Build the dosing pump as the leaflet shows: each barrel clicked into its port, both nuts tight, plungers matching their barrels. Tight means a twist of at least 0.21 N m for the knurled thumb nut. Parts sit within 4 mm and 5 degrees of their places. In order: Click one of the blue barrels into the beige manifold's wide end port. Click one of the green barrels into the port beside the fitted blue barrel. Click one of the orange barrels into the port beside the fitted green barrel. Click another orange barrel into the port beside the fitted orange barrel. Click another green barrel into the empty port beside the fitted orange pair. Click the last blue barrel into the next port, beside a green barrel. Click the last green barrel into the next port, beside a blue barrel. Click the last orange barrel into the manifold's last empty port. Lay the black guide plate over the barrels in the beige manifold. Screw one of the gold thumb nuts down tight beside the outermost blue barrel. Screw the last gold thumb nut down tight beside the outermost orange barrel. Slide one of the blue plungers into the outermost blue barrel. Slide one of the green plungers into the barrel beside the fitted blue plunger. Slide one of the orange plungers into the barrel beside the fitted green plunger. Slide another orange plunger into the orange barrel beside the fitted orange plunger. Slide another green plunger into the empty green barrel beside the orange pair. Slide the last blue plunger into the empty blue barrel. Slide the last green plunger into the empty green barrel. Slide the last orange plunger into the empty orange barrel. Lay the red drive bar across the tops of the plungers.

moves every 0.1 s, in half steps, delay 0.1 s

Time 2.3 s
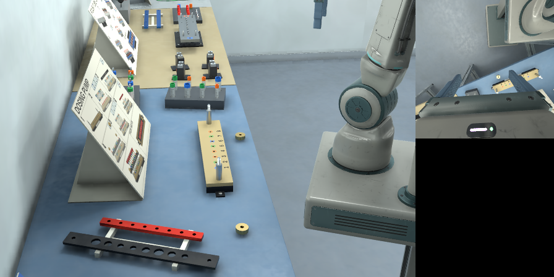C529 R577625639500600500471500404110e611558559

hold
R497498503500490500500
R491498505500474500460
R474506513500458500460
R451518527500446500460
R429530539500442500463
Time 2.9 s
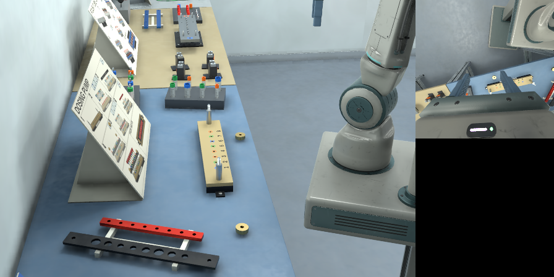C529 R573626641500600500493500400070e610558561

R418538547501448499500
R415542547501456499500
R414544548501462501500
R414546548501468501500
R414546548501470501500
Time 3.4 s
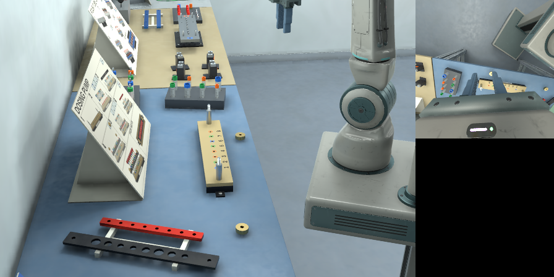C529 R551637654501600500536499407033e589557575

R414546548501468501500
R416548548501464501500
R416548548500458500500
R414548548500454500500
R414548548501456501500
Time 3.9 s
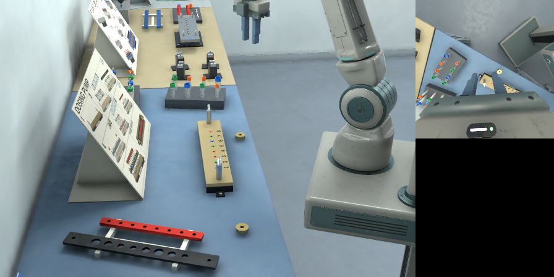C529 R528649666501600499566499425033e566565589

R415548547501462501500
R415548547501466501500
R415550547501466501500
R416552545500464500500
R416554545500462500500e443574553
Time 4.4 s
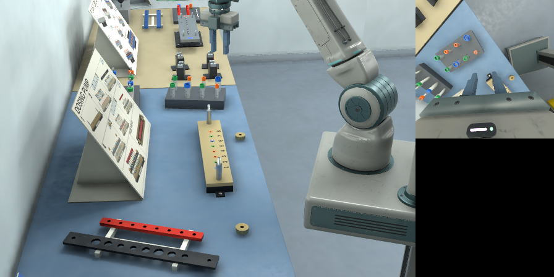C529 R505663679500600500588500452033e549579605

R419558545501458501500
R419560543501452501500
R429562539500448500500
R441566533500446500500
R458560523501458501500
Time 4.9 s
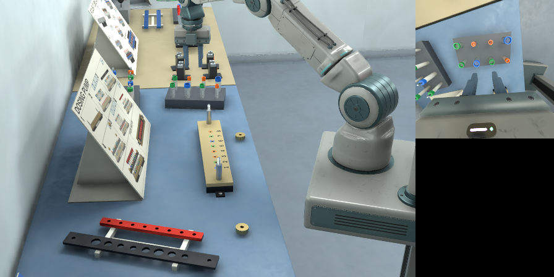C529 R485679690501600499600499494033e536601620

R480548511
R493534504501496501500
R499520501
R501508501
hold
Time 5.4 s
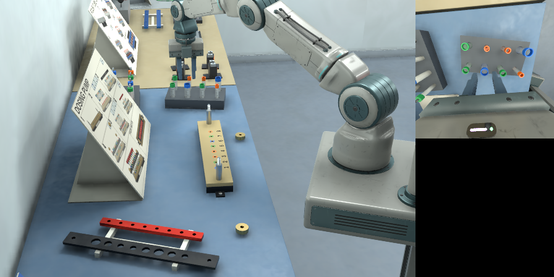C529 R481689693500600500600500508033e533611625

hold
R500500500
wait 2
R499518499
R497538497
R497550497
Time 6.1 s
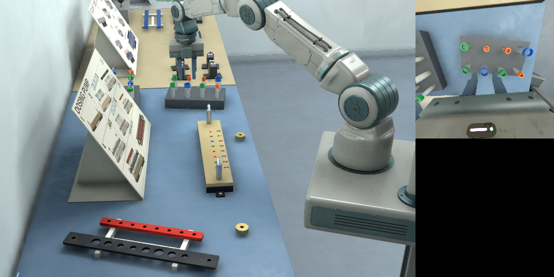C529 R481690693500600500600500507033e533612625

R500546500
R500532500
R500516500
R500506500
hold
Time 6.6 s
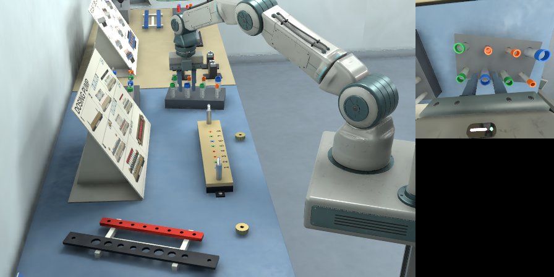C529 R480700693500600500600500507033e532615626

R500500500500500500467
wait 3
R500500500
hold
hold
R500482500
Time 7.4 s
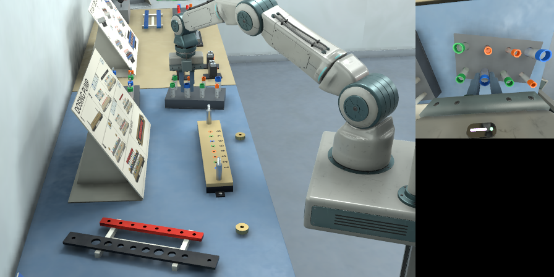C529 R480700693500600500600500507020e532616626

R500460500
R502428496
R502408487e509456478
R507414461e510434458
R514436433
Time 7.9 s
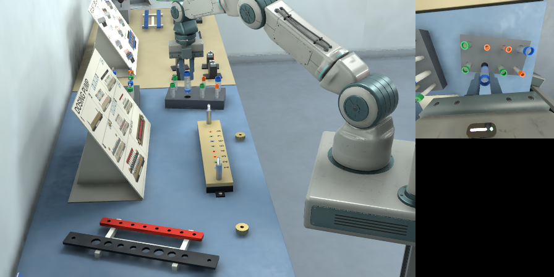C529 R481686692500600500600500507020e534609624

R520462410
R523482399
R523492393
R522492392
R522494392500502500500
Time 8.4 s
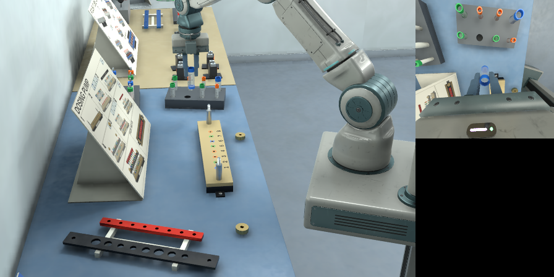C529 R485677668500600500600500508020e539587606

R522494392
R522494392497500500500
R522492392e533458439
R522494392
R522494392
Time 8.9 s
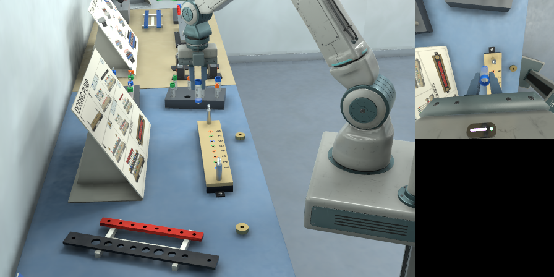C529 R491676638500600500600500507020e548573589

R523494393
R520492393
R519494392
R522494392
R522496392
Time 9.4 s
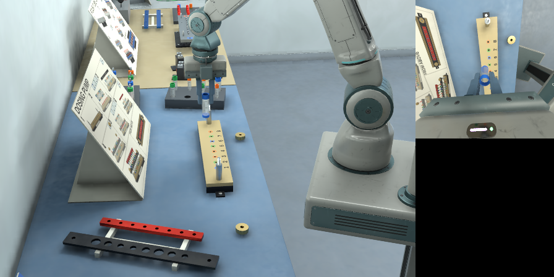C529 R497674609500600500600500508020e559564575

R520500393
R519516397
R517532410
R512542442
R506542475
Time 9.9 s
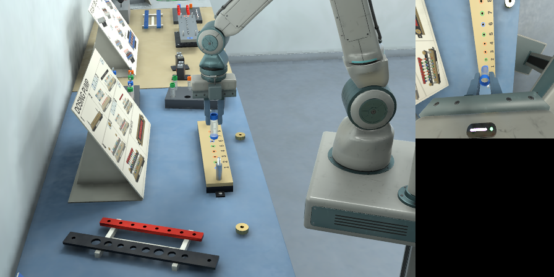C529 R502677582500600501600500508020e567561568

R502530493
R500516497499502501500
R500506500
R501502501500500500500
hold
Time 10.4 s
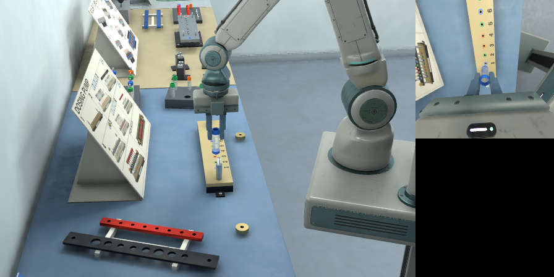C529 R503684578500600500600500507020e563562567

hold
hold
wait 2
R500512500
R501526499503500500500
R504536499
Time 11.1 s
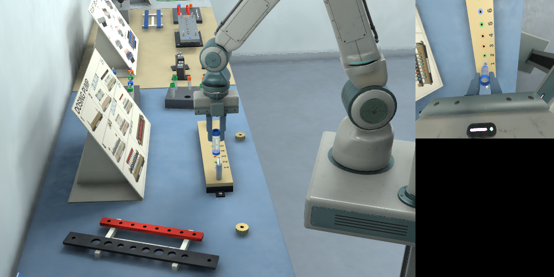C529 R503686578500600500600500507020e562563567

R504536499503500500500
R501530499
R500526500
R500520500
R500516500
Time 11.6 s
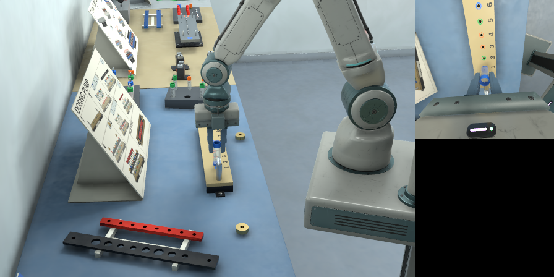C529 R503694578500600502600500507020e556565567

R500516500
R500518500e486508494
R500510500
R500498500
hold
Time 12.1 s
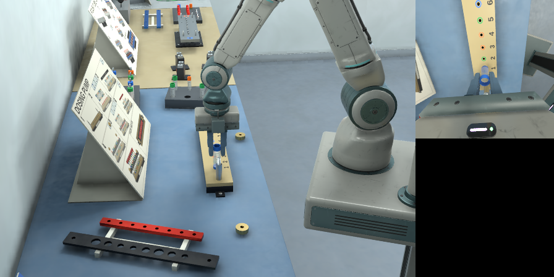C529 R503696578500600502600500507020e554566566

hold
R500496500500500500513
hold
hold
hold
R500498500
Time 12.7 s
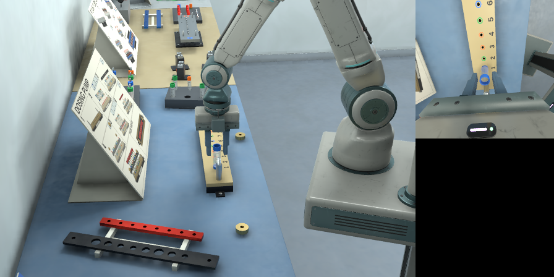C529 R504695578500600502600500507033e554566566

R500482500
R500460500
R500430503
R500410508
R499410531
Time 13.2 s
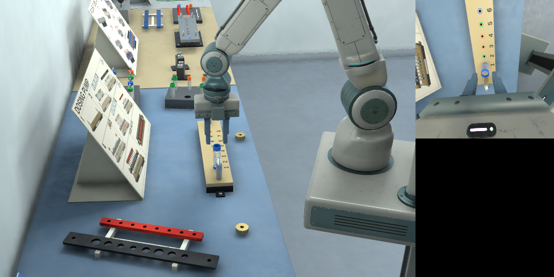C529 R503684578500600502600500507033e561563566

R495428556500500500496
R492464585
R490494603499500499500
R489510611
R489510611
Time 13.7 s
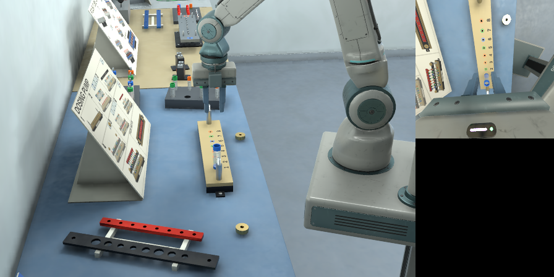C529 R502673598500600501600500507029e568561570

R491510610
R489510609
R489510609e456524538
R489508609
R489508609
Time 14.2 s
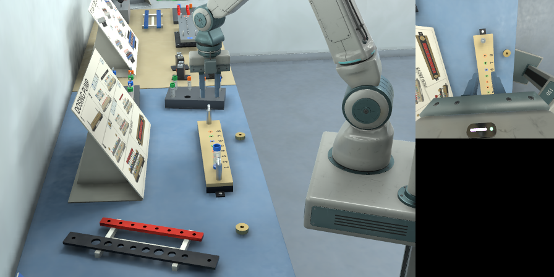C529 R499675628500600500600500507029e556566581

R491510610
R491510610
R489510609
R489510609
R491510607
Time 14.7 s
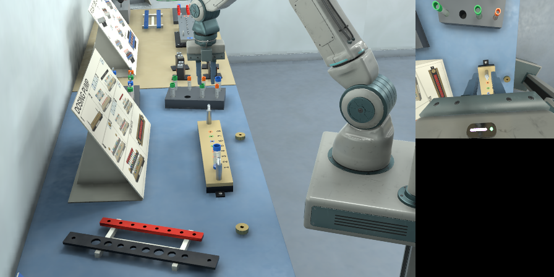C529 R496678657500600500600500507029e547576597

R489510606500498500500e470558564
R488514607
R488524601
R491534593
R494540561
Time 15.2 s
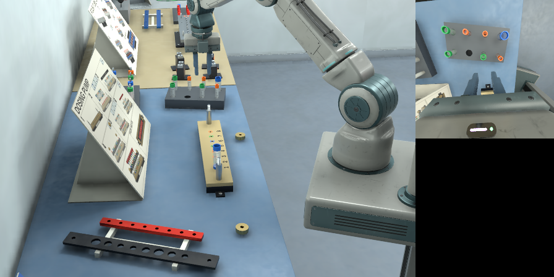C529 R494682686500600500600500508029e540593615

R496542525
R498528504
R500516500
R500506500
hold
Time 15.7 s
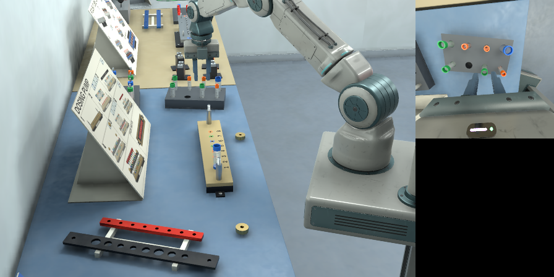C529 R493690691500600500600500507029e538601622

hold
hold
hold
R500516500
R499534499
R499544499
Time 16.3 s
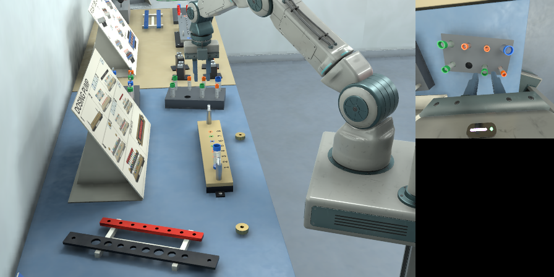C529 R493691691499600500600501507029e538602622

R500542500
R500530500
R500516500
hold
hold
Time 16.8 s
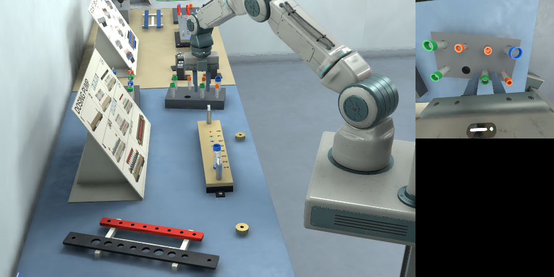C529 R493700691499600500600501507029e537606624

R500500500500500500471
hold
hold
hold
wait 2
R500482500
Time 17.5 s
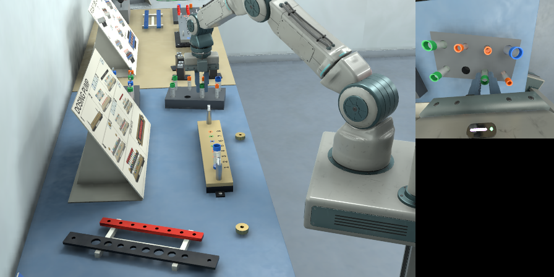C529 R493700691499600500600501507016e537606624

R500460497
R500428494e506470480
R500408489
R504412461
R508434430
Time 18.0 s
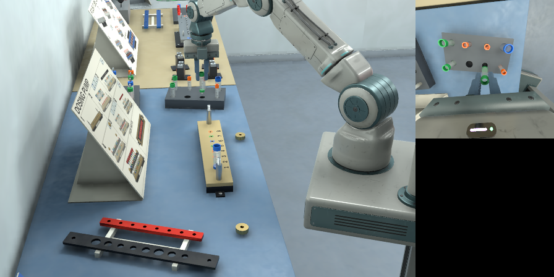C529 R493686690499600500600501507016e538599620

R510460406
R512480396
R513490391
R511490389
R511490389e525452430
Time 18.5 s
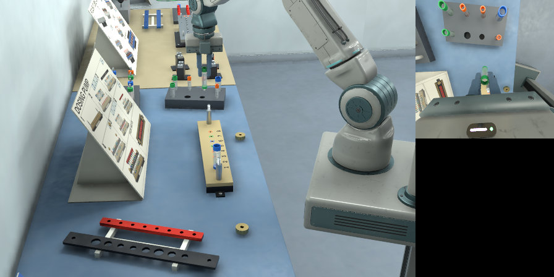C529 R495676666499600501600501508016e545581603

R511490391
R511490391500502500500
R511490389
R511492389
R512494390
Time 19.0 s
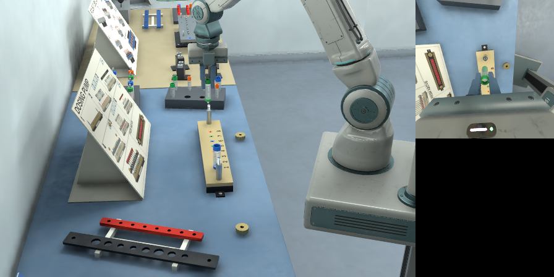C529 R498674636499600501600500507016e554569585

R512496390
R511498389
R511504389
R511512391
R509526396
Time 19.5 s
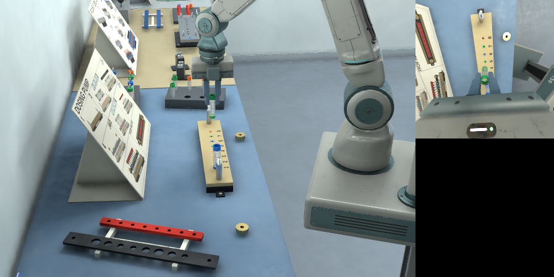C529 R501673606500600502600500507016e564563573

R509538407
R506544437
R504542469
R502530490
R499516499
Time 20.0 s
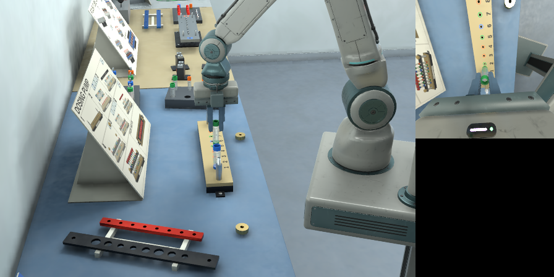C529 R503683586500600501600500507016e563563569

hold
hold
hold
hold
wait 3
R500512500
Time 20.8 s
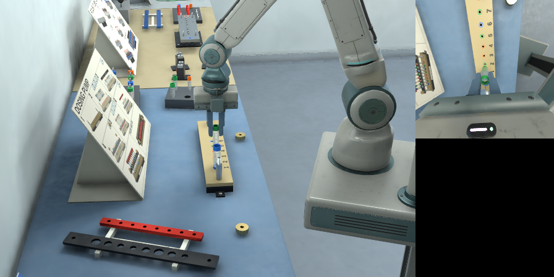C529 R503685586500600501600500507016e561563569

R501526499
R501532499
R500532500e473510495
R500528500
R500522500
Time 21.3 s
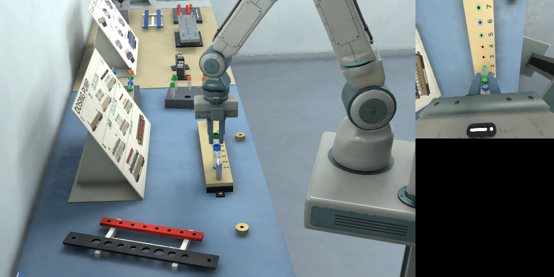C529 R503692585500600501600500507016e556565569

R501518501
R500514500
R500516500
R500518500
R500510500
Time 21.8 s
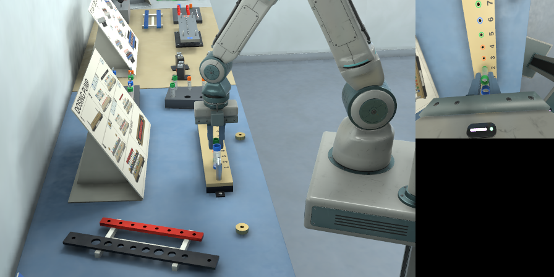C529 R503695585500600501600500507016e553567569

R500500500
R500498500
hold
hold
R500496500500500500513
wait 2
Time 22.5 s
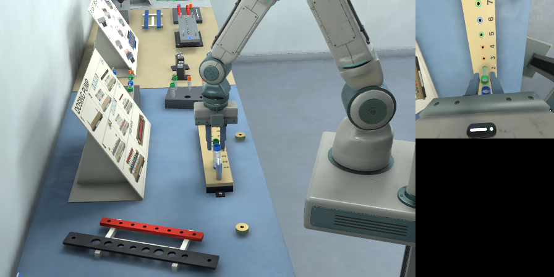C529 R503696585500600501600500507029e553567569

hold
R500492500
R501474499
R501444501
R500414506
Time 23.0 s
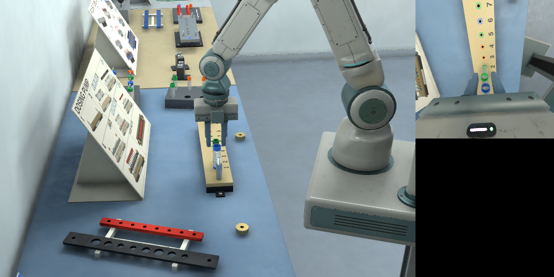C529 R503691585500600501600500507029e555566569

R501406521
R500418547
R500448576500500500496
R501482598
R502506610
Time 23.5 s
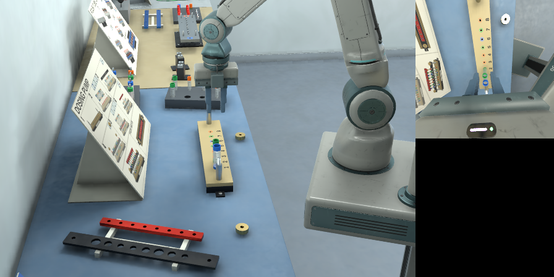C529 R503672598499600501600500507025e569561570

R502512613
R503512612
R503510612
R503510612e458524542
R503510612500500500500
